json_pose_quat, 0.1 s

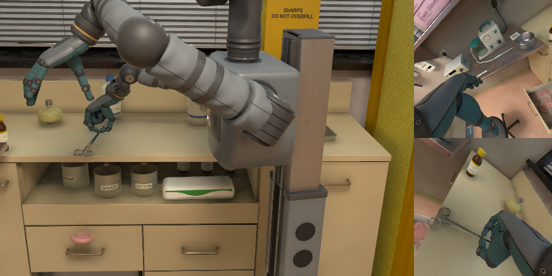R 366 -494 30, -1 0 -100, 89 -45 0, 0, tips 18 36 107, 19 56 108, 7 45 62, -10 43 56, -22 42 51. L 439 -45 277, 0 0 -100, -100 0 0, 96, tips 15 12 123, 21 -106 124, 4 -106 125, -13 -107 122, -28 -104 102. Camera 359 1012 569, -21 -91 -35, -98 21 2
{"right": {"position": [0.366, -0.494, 0.030], "rotation": [0.001, -0.853, -0.522, 0.003], "gripper": 0.000, "thumb": [0.018, 0.036, 0.107], "index": [0.019, 0.056, 0.108], "middle": [0.007, 0.045, 0.062], "ring": [-0.010, 0.043, 0.056], "little": [-0.022, 0.042, 0.051]}, "left": {"position": [0.439, -0.045, 0.277], "rotation": [0.000, -0.707, 0.707, 0.002], "gripper": 0.096, "thumb": [0.015, 0.012, 0.123], "index": [0.021, -0.106, 0.124], "middle": [0.004, -0.106, 0.125], "ring": [-0.013, -0.107, 0.122], "little": [-0.028, -0.104, 0.102]}}

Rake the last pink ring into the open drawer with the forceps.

{"right": {"position": [0.360, -0.505, 0.024], "rotation": [0.002, -0.852, -0.523, 0.001], "thumb": [0.019, 0.043, 0.103], "index": [0.020, 0.049, 0.104]}, "left": {"position": [0.438, -0.046, 0.277], "rotation": [0.000, -0.707, 0.707, 0.001]}}
